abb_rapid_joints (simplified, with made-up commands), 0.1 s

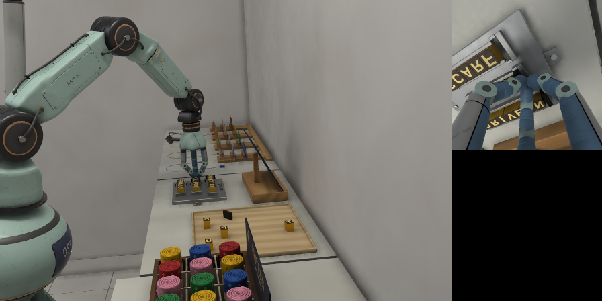R joints -44 45 84 -8 45 19, 400 404 848, 1 1 -100, 87 50 1, 0, tips 0 -8 146, 8 5 147, -6 4 146. Torso joints 268. Base. Camera 404 -1138 1326, 6 96 -25, 99 -8 -6
MoveAbsJ [-43.5,45.4,83.6,-8.0,44.7,18.8], v10, fine, tool0;
g_MoveTo 0.1;
Set_thumb [0.0,-7.7,146.1];
Set_index [8.0,4.6,146.8];
Set_middle [-6.1,3.7,146.3];
Set_torso [268.1];
Set_base [0.0,0.0,0.0];

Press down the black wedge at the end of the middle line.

MoveAbsJ [-43.2,47.3,83.0,-8.0,43.8,18.6], v80, fine, tool0;
g_MoveTo 0.0;
Set_thumb [0.0,-8.2,146.6];
Set_index [7.1,4.2,146.4];
Set_middle [-8.3,3.0,148.1];
Set_base [0.0,0.2,0.0];
